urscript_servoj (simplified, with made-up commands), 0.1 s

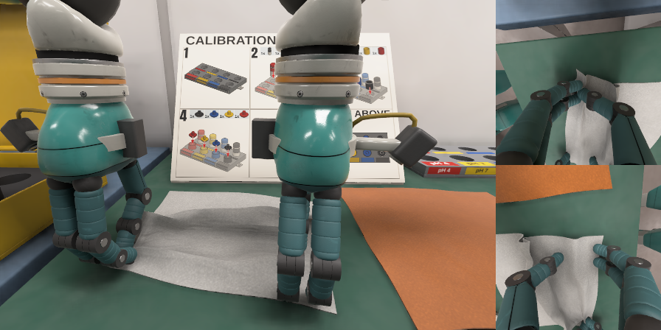R joints 109 47 -90 119 -92 74 105, 375 -50 837, -1 0 -100, -99 16 1, 44, tips 0 -31 145, 12 30 146, -12 30 146. L joints 106 61 -91 123 -92 73 75, 393 131 836, -2 1 -100, 99 -17 -2, 0, tips 0 7 142, 12 -2 145, -12 -2 144. Torso joints 425. Base. Head 0 20. Camera 194 0 999, 94 0 -34, 0 -100 0
right: servoj([1.9015, 0.8223, -1.5781, 2.0855, -1.6089, 1.2856, 1.8347])
right: rq_move(167)
right: set_thumb([0.000, -0.031, 0.145])
right: set_index([0.012, 0.030, 0.146])
right: set_middle([-0.012, 0.030, 0.146])
left: servoj([1.8459, 1.0657, -1.5891, 2.1454, -1.6115, 1.2723, 1.3097])
left: rq_move(255)
left: set_thumb([0.000, 0.007, 0.142])
left: set_index([0.012, -0.002, 0.145])
left: set_middle([-0.012, -0.002, 0.144])
set_torso([0.425])
set_base([0.000, 0.000, 0.0000])
set_head([-0.0011, 0.3502])

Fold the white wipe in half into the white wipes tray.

right: servoj([1.8972, 0.8195, -1.5823, 2.0830, -1.6158, 1.2823, 1.8355])
right: rq_move(184)
right: set_thumb([0.000, -0.027, 0.145])
right: set_index([0.012, 0.024, 0.147])
right: set_middle([-0.012, 0.025, 0.147])
left: servoj([1.8455, 1.0649, -1.5891, 2.1425, -1.6111, 1.2716, 1.3070])
left: set_thumb([0.000, -0.014, 0.129])
left: set_index([0.012, 0.019, 0.133])
left: set_middle([-0.012, 0.015, 0.134])
set_base([0.000, 0.000, 0.0001])
